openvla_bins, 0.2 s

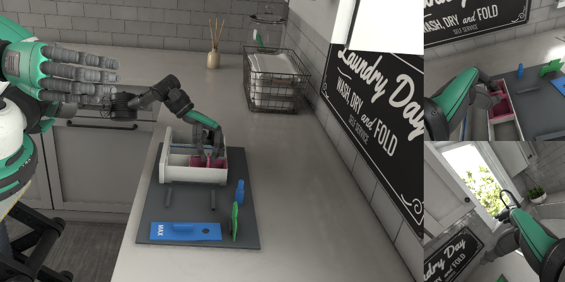R -160 -112 556, 90 3 44, 42 26 -87, 96, tips 15 -12 123, 21 106 124, 4 106 125, -13 107 122, -28 104 102. L -8 44 1033, 6 100 5, -99 6 -12, 5, tips 16 -35 124, 24 -54 126, 8 -56 125, -10 -43 56, -22 -41 51. Base. Camera 1521, 7 -88 -47

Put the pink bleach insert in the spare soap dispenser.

128 128 128 128 128 128 255 128 128 128 128 128 128 128 128 128 128 128 128 128 128 128 128 128 128 128 128 128 35 128 133 128 128 123 128 128 124 128 128 128 130 128 129 129 128 128 128
